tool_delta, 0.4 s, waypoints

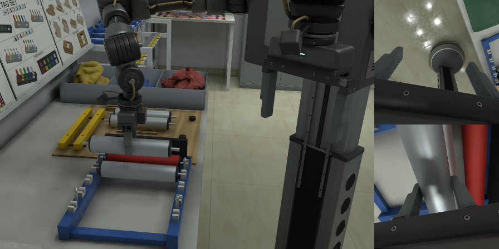R -146 541 1100, 0 100 0, 8 0 100, 49. L 178 239 590, 0 100 0, -68 0 73, 110. Base. Camera 691, 1 39 92, 100 -3 0

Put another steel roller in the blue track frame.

R481453498500500500490 L499500499 B500500500
